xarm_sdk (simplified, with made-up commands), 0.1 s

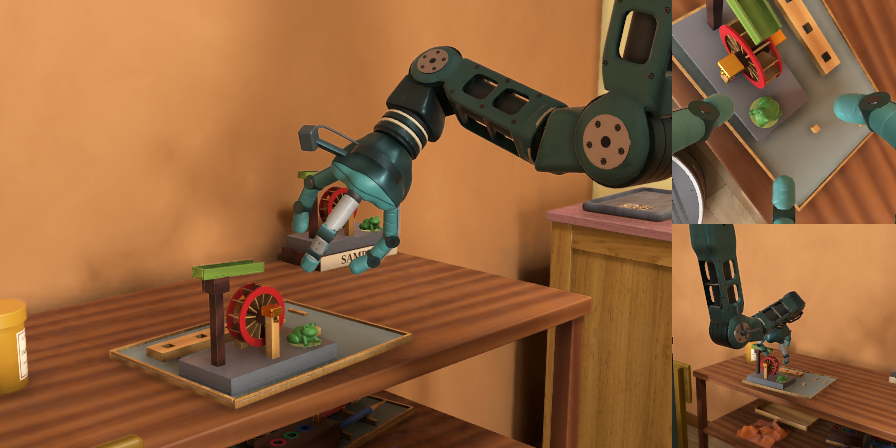R 436 199 149, 43 35 -83, 71 -70 7, 79, tips 0 -48 152, 42 24 152, -42 24 152. Camera -563 690 412, 87 -44 -21, -45 -89 0
arm.set_servo_cartesian([435.9, 198.8, 148.9, 175.1, -33.4, 48.1])
arm.set_gripper_position(455)
arm.move_thumb(0.0, -47.7, 152.1)
arm.move_index(41.5, 24.0, 152.3)
arm.move_middle(-41.6, 24.0, 152.3)

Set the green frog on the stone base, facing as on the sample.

arm.set_servo_cartesian([428.5, 195.7, 165.7, 171.7, -38.8, 49.6])
arm.set_gripper_position(459)
arm.move_thumb(0.0, -47.9, 152.1)
arm.move_index(42.2, 23.7, 152.3)
arm.move_middle(-42.3, 23.8, 152.3)
